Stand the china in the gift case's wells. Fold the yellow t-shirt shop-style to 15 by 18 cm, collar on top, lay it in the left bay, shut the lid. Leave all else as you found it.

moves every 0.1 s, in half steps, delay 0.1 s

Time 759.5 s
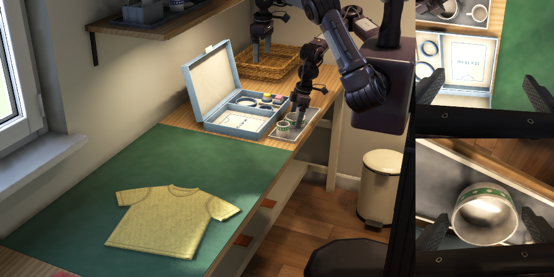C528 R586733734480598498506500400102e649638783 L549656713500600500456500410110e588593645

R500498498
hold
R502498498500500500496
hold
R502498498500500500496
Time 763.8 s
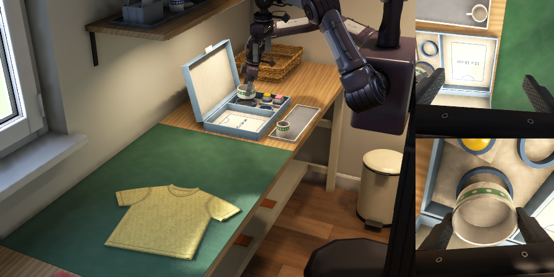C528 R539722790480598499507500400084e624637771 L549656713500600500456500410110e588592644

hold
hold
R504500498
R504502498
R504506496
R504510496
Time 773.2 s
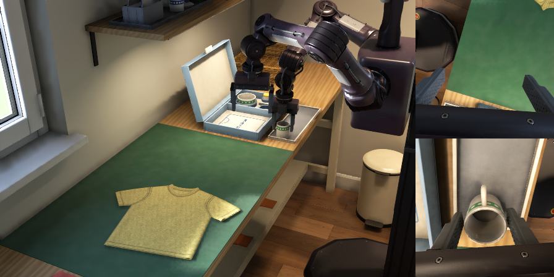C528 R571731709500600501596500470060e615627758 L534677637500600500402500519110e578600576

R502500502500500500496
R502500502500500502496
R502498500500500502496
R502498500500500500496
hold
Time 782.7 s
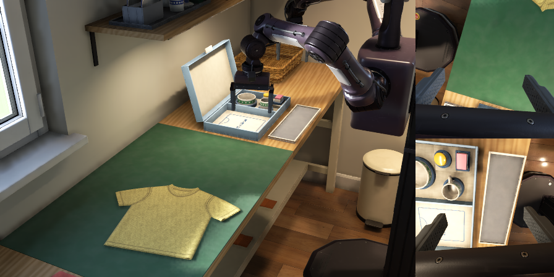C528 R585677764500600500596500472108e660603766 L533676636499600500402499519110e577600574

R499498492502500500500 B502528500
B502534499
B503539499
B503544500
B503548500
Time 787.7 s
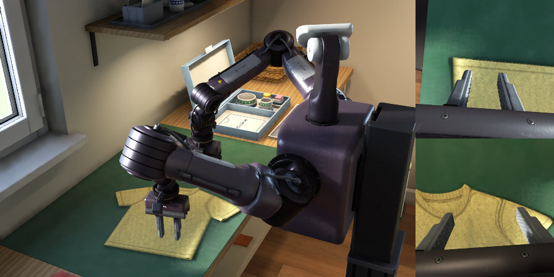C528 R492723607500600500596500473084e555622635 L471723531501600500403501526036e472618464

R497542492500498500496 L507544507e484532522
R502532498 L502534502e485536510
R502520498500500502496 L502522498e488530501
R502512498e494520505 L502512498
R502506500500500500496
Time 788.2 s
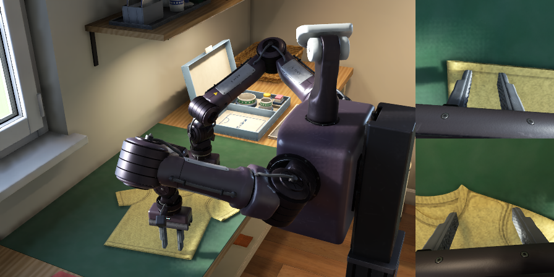C528 R491733605500600500596500474076e550628635 L472733533501600500403501526036e468626468

hold
R502498500500500500496
hold
R502498498500500500496
hold
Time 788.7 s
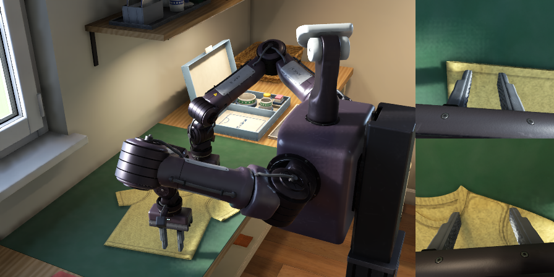C528 R491734605500600500596500474064e550630636 L472734533501600500403500526036e468627468

R502498498500500500496
hold
R502498500500500500496
hold
R502500500500500502496
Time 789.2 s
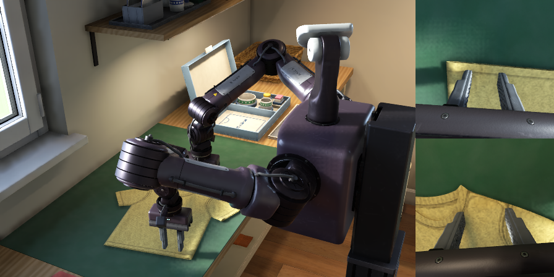C528 R491733605500600500596500474056e550630636 L472734533501600500403500526036e468627468

hold
R502498498500500500496
hold
R502498500500500500496
hold
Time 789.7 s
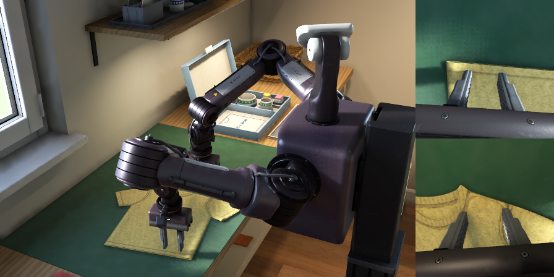C528 R491734605500600500596500474044e551630636 L472734533501600500403500526036e468627468

R502500500500500500496
hold
R502498498500500500496
R502498498 L502500500
R502502500 L502502500
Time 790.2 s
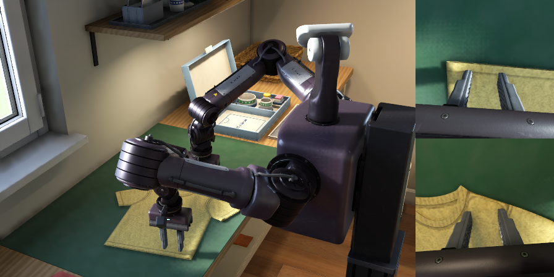C528 R491734605500600500596500474036e551630636 L472734533501600500403500526036e468627468

R502506500 L502506500
R502508500 L502510498498502502500
R502510500 L502512498
R504512500 L502512500
R504512500 L500512500
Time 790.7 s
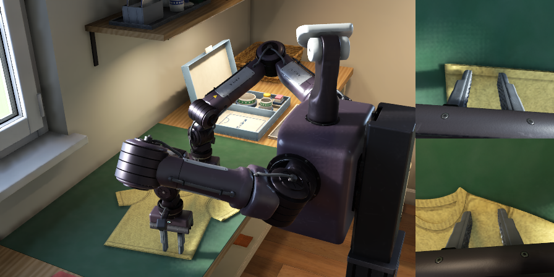C528 R492736606500600500596500474036e550631636 L472736533500600500404500527036e467628470

R502510500 L500510500
R502508500 L502508500
R502506498 L502506498
hold
L502504498
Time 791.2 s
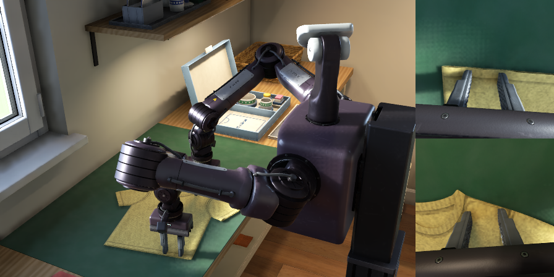C528 R492739606500600500596500474036e549632636 L472738533499600500404500527036e467629471

R502502500
hold
hold
R502500498500500500495 L502504498500500500495
hold
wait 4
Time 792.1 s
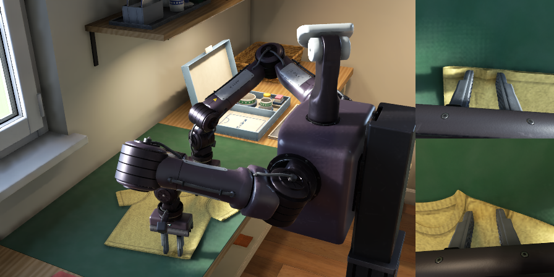C528 R492739605500600500596500474031e549632636 L472738533500600500404500527031e467629471

R502500500500500500495 L502504498500500500494
hold
hold
hold
R500500500500500500495 L502504498500500500495
hold
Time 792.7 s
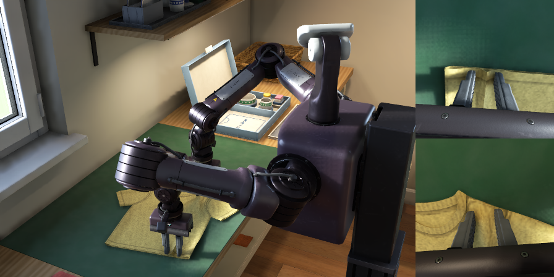C528 R492739606500600500596500474022e550632636 L472738533500600500404500527021e467629471

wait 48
R502500498500500500494 L502504498500500500494
hold
hold
hold
hold
hold
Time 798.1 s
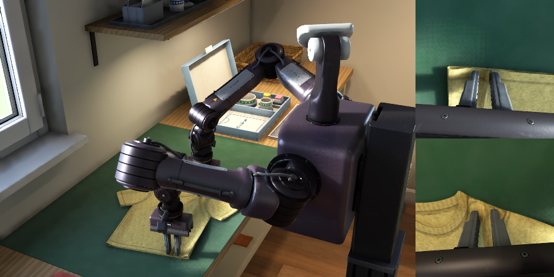C528 R492739605500600500596500474016e550632636 L472738533499600500404500527016e467629471

R502500500500500500495 L502504498500500500495
hold
R502502500500500500495 L502504498500500500494
R502502500500500500495 L502504498500500500494
hold
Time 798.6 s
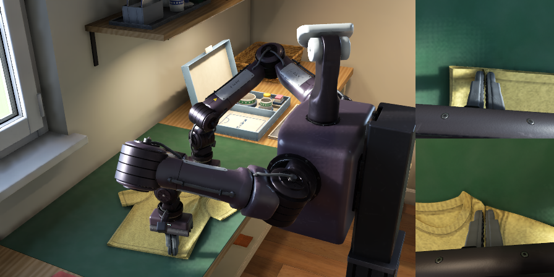C528 R492739606500600500597500474003e550632636 L472738533499600500404499527003e467629471

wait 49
R502500500500500500533 L504504498500500500533
hold
hold
hold
hold
hold
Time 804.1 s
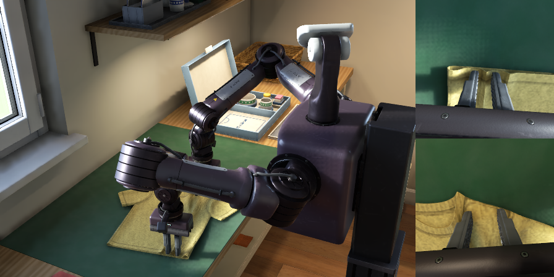C528 R492739606500600499597500474036e550633636 L472738533499600500404499527025e467629470

hold
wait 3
R500496498 L504500498
R500492498 L504494498
R502482498 L502486498
R506474495 L504476498
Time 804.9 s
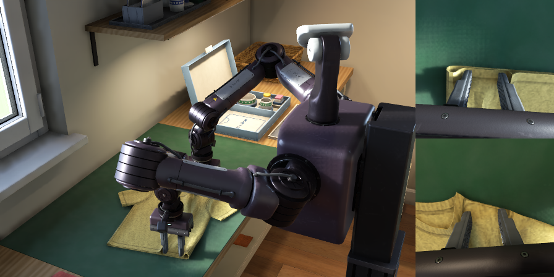C528 R492738606500600499597500474036e550632636 L472738533499600500404499527036e467629470

R515472490502498500500 L508472497
R524476481500494500500 L512474497
R533480470500490500500e510484499 L515482494
R544488463500488500500e510484499 L519488494500500500497
R551494456500486500500 L523492493500500500497
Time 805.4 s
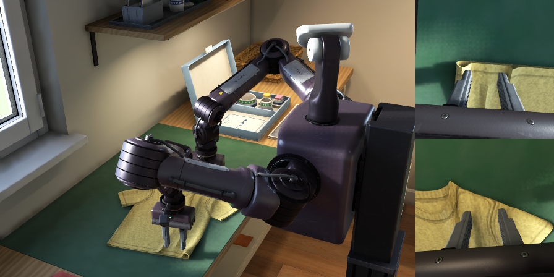C528 R496732602500600500598500478036e553628637 L474732533499600500404499527036e468626468

R555496452500486500500 L525494493
R557496451500486500500 L527498493e502494504
R557496453500484500500 L525498493
R550496458500486498500 L524498495
R540498465500490498500 L518496496
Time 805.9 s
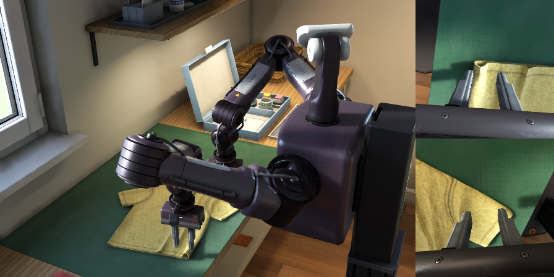C528 R511730589499600500600501492036e556627638 L480731531499600500404499527033e468625468

R529500475500492500500 L514498496
R518500484 L508498497
R509498491500498500500
hold
L502500500
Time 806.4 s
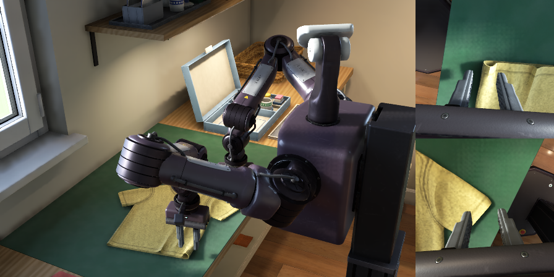C528 R518730583500600500600500498036e555627637 L483730530499600500404499527033e469625467

hold
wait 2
R500502500 L502502498
R500506502 L500504498
R500512504 L498510498
R499514506 L496514500500498498500
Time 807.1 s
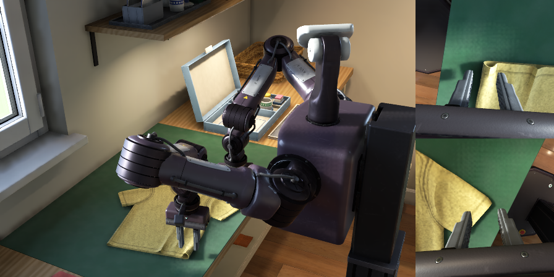C528 R518731584500600500600500498036e555627637 L483731530499600500404499527033e468625468

R499518506e492506497 L496518500
R498520504 L496520498
R500518502 L500518498
R502516500 L500514498
R502512500500500500500 L500510500
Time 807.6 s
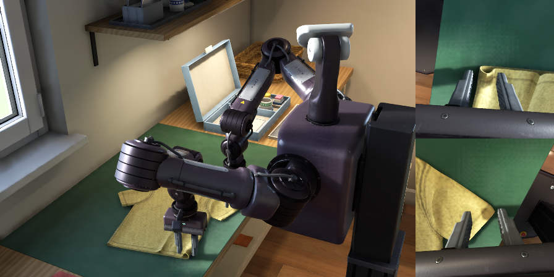C528 R517736585500600500600500498036e554629637 L482736530500600500403501526033e467628469

R502510500 L502508500
R502508500 L502506498
L502504498
R500502500 L502502500
L502502500
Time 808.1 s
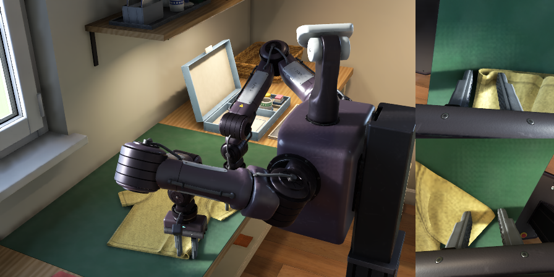C528 R517739585500600500600500498036e553631637 L482738530500600500403500526033e467629469

R502502500
hold
hold
R502502500500500500496 L502502498500500500495
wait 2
R502502498500500498497
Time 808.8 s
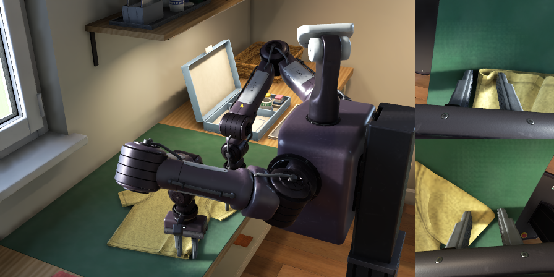C528 R517739585499600500600501498032e553631638 L482738530500600500403500526033e467630470

hold
hold
R504502500500500498497 L504502498500500498496
hold
hold
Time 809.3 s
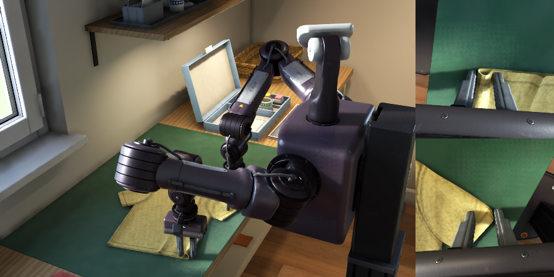C528 R517739585500600500600500498027e553631637 L482738530500600500403500526024e467630470

R504502500500500500496 L504502498500500498496
hold
hold
R504502500500500498495 L504502498500500500495
hold
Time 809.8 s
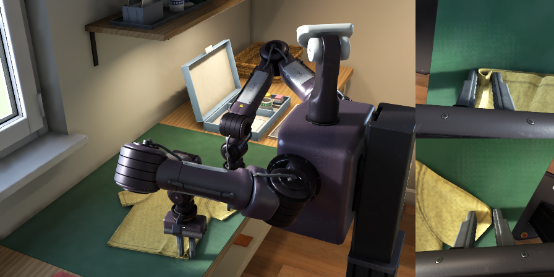C528 R517739585499600500600501498023e553631638 L481738530500600500403500526020e467630469

hold
R504502500500500500495 L504502498498500498496
hold
hold
hold
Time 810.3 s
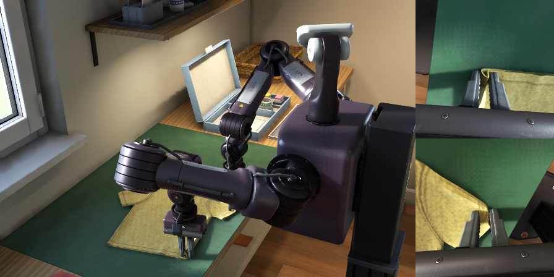C528 R516739585499600500600501498014e553631638 L481738530500600500403500526012e467630470

R506502499502500498496 L504502498500500500497
hold
hold
hold
R504502500500500498497 L504502498500500498497
